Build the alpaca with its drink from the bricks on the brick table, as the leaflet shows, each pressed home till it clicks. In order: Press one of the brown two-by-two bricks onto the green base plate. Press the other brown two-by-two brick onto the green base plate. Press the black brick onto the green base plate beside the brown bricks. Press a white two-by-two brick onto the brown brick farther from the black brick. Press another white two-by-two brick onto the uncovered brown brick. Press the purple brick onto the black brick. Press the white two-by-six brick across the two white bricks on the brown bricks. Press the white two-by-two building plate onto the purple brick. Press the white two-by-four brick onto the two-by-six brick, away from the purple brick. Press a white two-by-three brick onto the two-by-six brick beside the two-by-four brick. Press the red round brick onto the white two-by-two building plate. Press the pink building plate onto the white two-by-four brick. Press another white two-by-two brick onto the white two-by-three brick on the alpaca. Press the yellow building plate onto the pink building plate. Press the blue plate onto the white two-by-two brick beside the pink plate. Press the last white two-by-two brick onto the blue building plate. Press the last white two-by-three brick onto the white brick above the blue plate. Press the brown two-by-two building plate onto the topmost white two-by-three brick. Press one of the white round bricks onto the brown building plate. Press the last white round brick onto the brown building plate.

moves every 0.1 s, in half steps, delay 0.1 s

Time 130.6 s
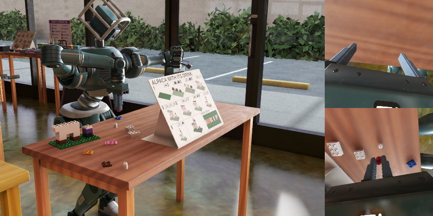C514 R448602653500600501428500570014e390535611 L521597759500600500436500424110e509560831

R436490408
R438492407
R438494407500500502500
R438500409
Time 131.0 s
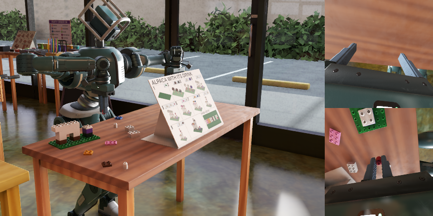C514 R434600633500600501428500569014e364543611 L521597759500600500436500424110e509560831

R450512424
R464522444
R479526470
R493522489
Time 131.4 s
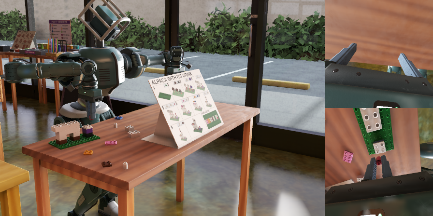C514 R424603619500600501428499570014e350552616 L521597759500600500436500424110e509560831

R500514498
hold
hold
hold
R496506498
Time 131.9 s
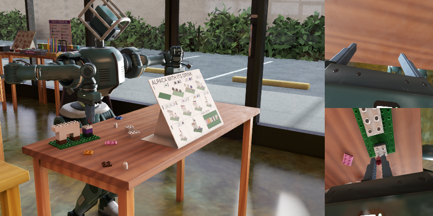C514 R424605618500600500428500570014e349553616 L521597759500600500436500424110e509560831

R494512495502500498500
R494512495
R498508498
R500506500
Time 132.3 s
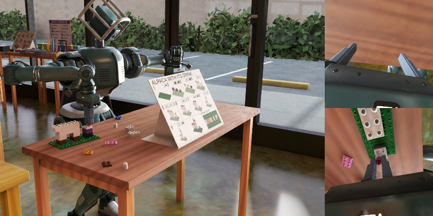C514 R423607617500600501428499570014e348554617 L521597759500600500436500424110e509560831

R500506500
R500508500
R500508500
R500510500
